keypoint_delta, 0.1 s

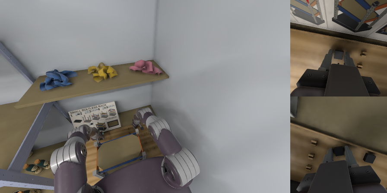R -99 962 538, -15 98 14, 67 -1 74, 39. L -436 962 405, -7 98 20, 94 0 33, 39. Base. Camera 988, 0 69 72, 100 0 0

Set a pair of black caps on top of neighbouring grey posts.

R500500500500500501500500501 L499500500501500500501500500 B500500500
